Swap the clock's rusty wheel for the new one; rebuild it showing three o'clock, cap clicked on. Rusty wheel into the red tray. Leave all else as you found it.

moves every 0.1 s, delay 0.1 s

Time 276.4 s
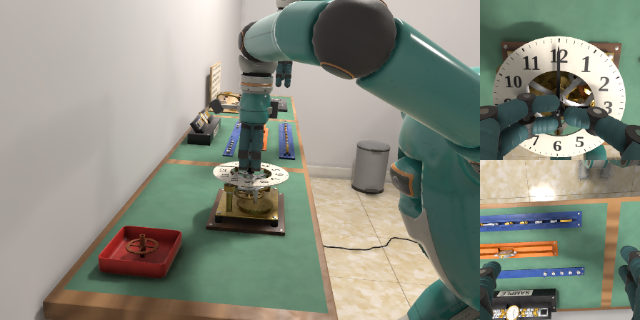C517 R531533558500600500493500400126t500425646i512574647m488574647e589503597 L509563452499600497513503599005t500513629i512491631m488490631e532500384

Lt500507500i500491500m500491500
Li500492500
Lt500504501
hold
hold
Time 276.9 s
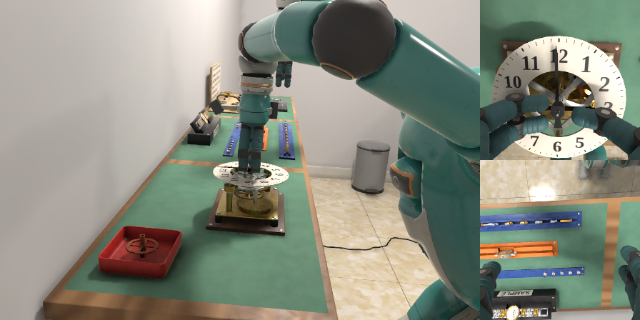C517 R531533558500600500493500400126t500425646i512574647m488574647e589503597 L509564452499600497513504599022t500520629i512481631m488481631e532500384

L500496500
L500488500
L499484505501505500500
L497485513501513500500
L494491522500522500500
L492498532500532500500
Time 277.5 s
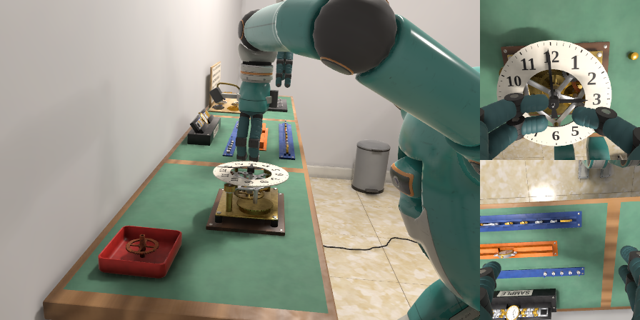C517 R531533558499600500493500400126t500425646i512574647m488574647e589503597 L509558455499600497522503598022t500520630i512481631m488481631e532499386

L491506538500538501500e488506536
L490512540500541501500
L491516540500541501500
L491523540500541500500
L491529536500537500500
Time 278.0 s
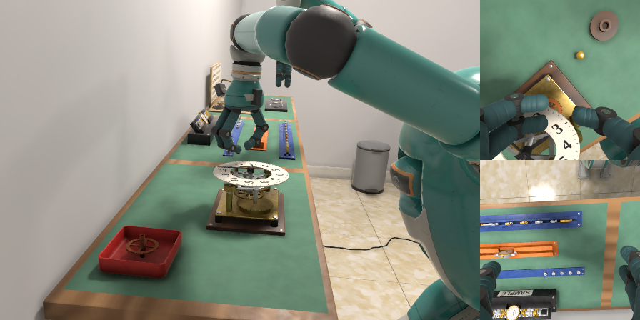C517 R531533558500600500493500400126t500425646i512574647m488574647e589503597 L504561475497600498579503561022t500520630i512481631m488481631e526504404

L493533528500529501500
L496530518501520501500
L498523509501510501500
L499515503
hold
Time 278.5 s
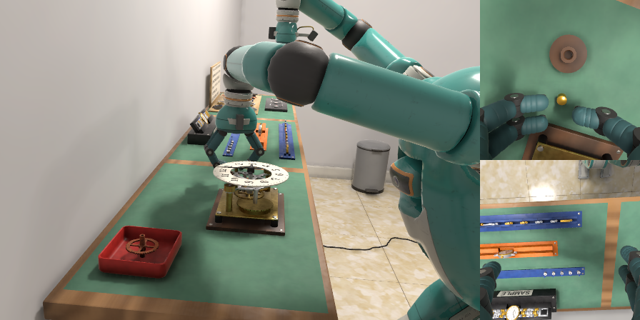C517 R531533558500600500493500400126t500425646i512574647m488574647e589503597 L500577488497600499598504518022t500520630i512481631m488481631e522515417

L500501500500500500500
hold
hold
L502508500
L503516499
L502517499
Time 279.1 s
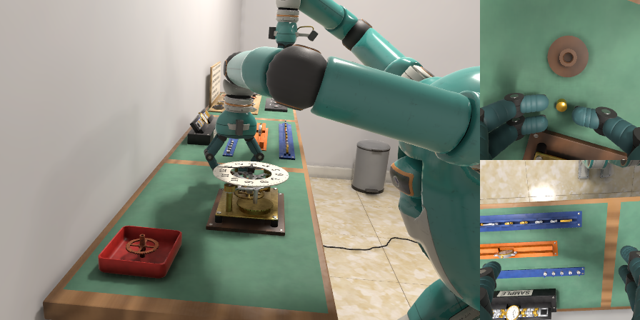C517 R531533558499600500493500400126t500425646i512574647m488574647e589503597 L500580489496600499598504517022t500520630i512481631m488481631e522517417

L500512500e499503500
L500506501e500500501
Le500499500
L500501500
hold
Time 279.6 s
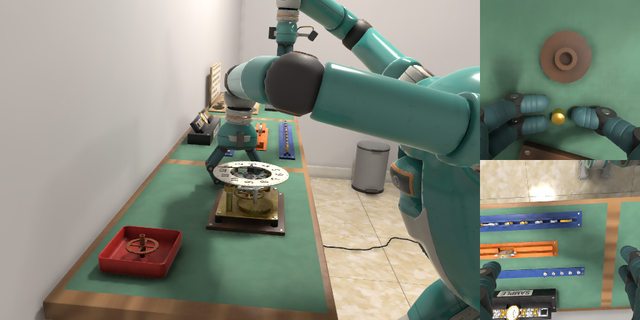C517 R531533558500600500493500400126t500425646i512574647m488574647e589503597 L501585488496600499598504517022t500520629i512481631m488481631e522518417

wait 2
Lt500494500i500505500m500505500
hold
Li500505500m500505500
Lt500497500i500505500m500505500
Li500505500m500505500
Lt500498501i500505500m500505500
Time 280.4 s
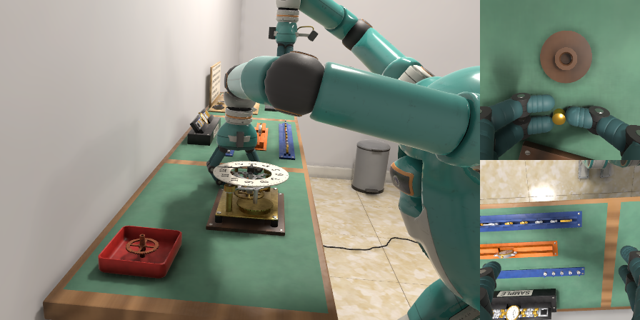C517 R531533558500600500493500400126t500425646i512574647m488574647e589503597 L501585488496600499598504517009t500514629i512488631m488487631e522518417

Lt500502501i500505500m500500499
Lt500502500i500505500m500499500
Lt500500499i500500499m500501499
Lt500497499i500500499m500504499
Lt500496499i500501499
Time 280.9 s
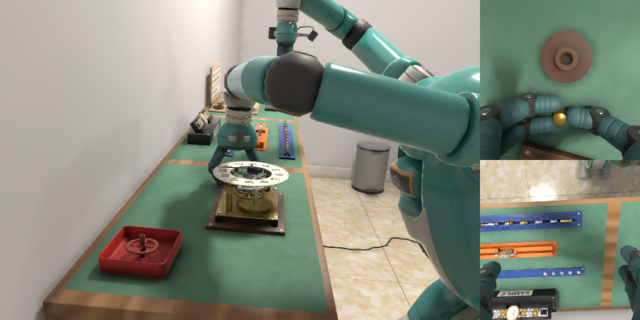C517 R531533558500600500493500400126t500425646i512574647m488574647e589503597 L501585488496600499598504517007t500514629i512493630m488488631e522518417

hold
L500498500m500504498
L500494500
L500487499500499500500t500497499m500505498
L500479498500498500500
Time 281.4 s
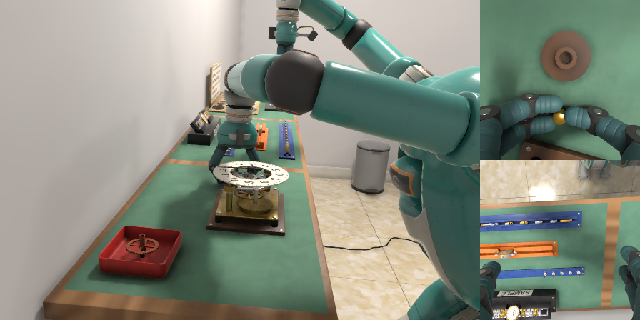C517 R531533558500600500493500400126t500425646i512574647m488574647e589503597 L501584488496600499598504517004t500513629i512494630m488489631e522518417

L501470493500492500500
L502463484500484500500
L505463475500475499500
L506467468500467499500
L506473463499462499500e510478468
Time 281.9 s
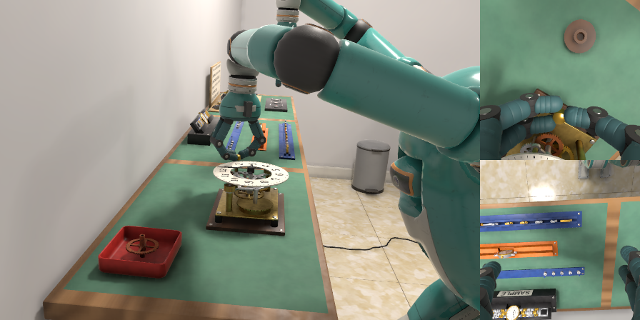C517 R531533558500600500493500400126t500425646i512574647m488574647e589503597 L503566480497600499588503546004t500512629i512494630m488489631e524509410

L507480461499459499500e512479467
L507485461499458499500
L506490462499460499500
L506495466499464499500
L505500472500471500500
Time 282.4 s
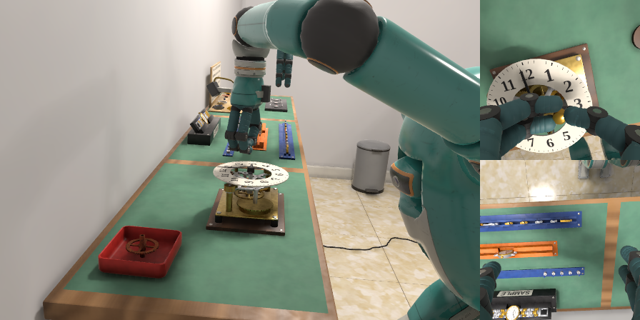C517 R531533558499600500493500400126t500425646i512574647m488574647e589503597 L506557459500600496532504595004t500512629i512494630m488489631e530499392

L503505482500481500500
L501507492499491499500
L500506499
L500503501
hold
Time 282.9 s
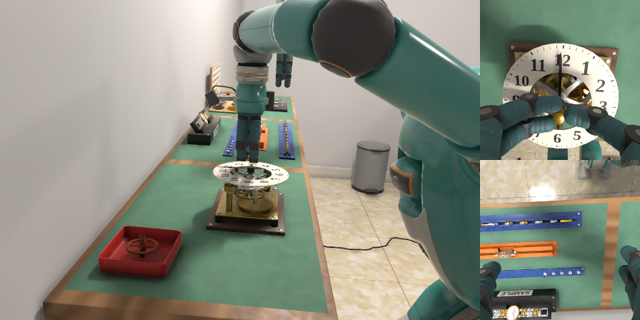C517 R531533558500600500493500400126t500425646i512574647m488574647e589503597 L508559452501600496509504600004t500512629i512494630m488489631e532499384

hold
L500502500
L500504500e501498499
L501506499
L501507500
L500506500
